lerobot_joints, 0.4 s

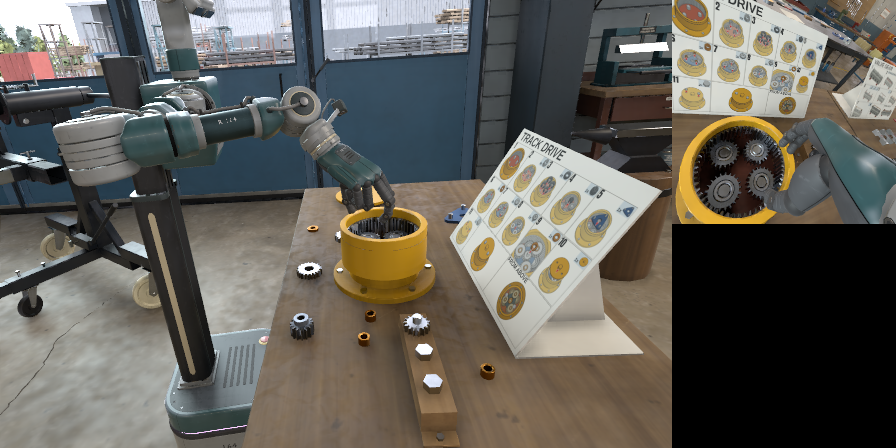R joints 86 102 -82 121 62 -68 71, 430 -455 166, 14 14 -98, 73 -68 1, 59, tips 15 10 124, 24 85 125, 6 83 125, -10 40 66, -22 39 59. Torso joints 629. Base. Camera 294 -1157 453, 10 91 -40, 99 -13 -6
{"j1.pos": 86.3, "j2.pos": 102.4, "j3.pos": -82.2, "j4.pos": 121.2, "j5.pos": 62.4, "j6.pos": -67.5, "j7.pos": 70.9, "grip.pos": 62, "thumb_x.pos": 15.1, "thumb_y.pos": 10.2, "thumb_z.pos": 124.2, "index_x.pos": 24.2, "index_y.pos": 85.4, "index_z.pos": 125.4, "middle_x.pos": 6.2, "middle_y.pos": 83.4, "middle_z.pos": 125.4, "ring_x.pos": -9.8, "ring_y.pos": 40.1, "ring_z.pos": 65.8, "little_x.pos": -21.6, "little_y.pos": 39.4, "little_z.pos": 59.3, "t1.pos": 629.3, "forward.pos": 0.0, "left.pos": 0.0, "turn_left.pos": 0.0}

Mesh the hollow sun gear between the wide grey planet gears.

{"j1.pos": 82.2, "j2.pos": 116.4, "j3.pos": -86.6, "j4.pos": 118.7, "j5.pos": 70.3, "j6.pos": -52.9, "j7.pos": 45.4, "grip.pos": 61, "thumb_x.pos": 15.2, "thumb_y.pos": 10.2, "thumb_z.pos": 125.0, "index_x.pos": 24.0, "index_y.pos": 83.1, "index_z.pos": 124.9, "middle_x.pos": 6.2, "middle_y.pos": 83.5, "middle_z.pos": 125.4, "ring_x.pos": -9.8, "ring_y.pos": 40.1, "ring_z.pos": 66.0, "little_x.pos": -21.0, "little_y.pos": 39.7, "little_z.pos": 58.4, "t1.pos": 629.3, "forward.pos": 0.0, "left.pos": 0.0, "turn_left.pos": 0.0}
